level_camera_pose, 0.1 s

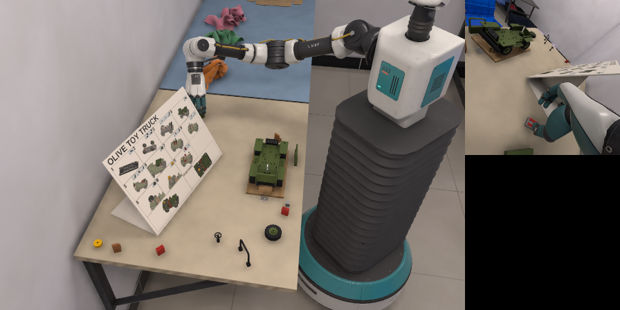R -128 983 1272, 0 100 0, 6 0 -100, 39, tips 15 20 124, 23 74 125, 6 74 125, -10 40 66, -22 39 60. Base. Camera 1877, -1 70 72, 100 1 0
R468746568500600500506500400039t500500500i500500500m500500500r500500500l500500500 B500500500

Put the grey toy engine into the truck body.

Rr499500500l501500500 B520484502
